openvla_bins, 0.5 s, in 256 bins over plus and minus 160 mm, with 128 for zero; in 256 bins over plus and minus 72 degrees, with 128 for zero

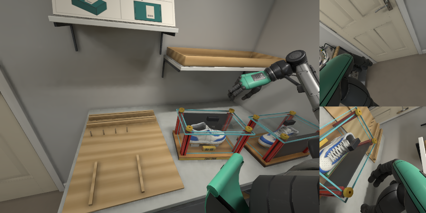R 358 -40 607, -11 55 83, -99 -3 -11, 43, tips 15 15 124, 23 75 125, 6 73 125, -10 40 66, -22 39 59. L -579 65 -62, -9 85 52, 66 44 -61, 96, tips 15 12 123, 21 -106 124, 4 -106 125, -13 -107 122, -28 -104 102. Base. Head -42 26. Camera 494, 9 -85 -52

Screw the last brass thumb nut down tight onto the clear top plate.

128 128 128 128 128 128 90 128 132 128 128 127 128 128 128 128 128 129 128 128 128 128 128 128 128 128 128 128 255 128 128 128 128 128 128 128 128 128 128 128 128 128 128 128 117 105 128 128 128
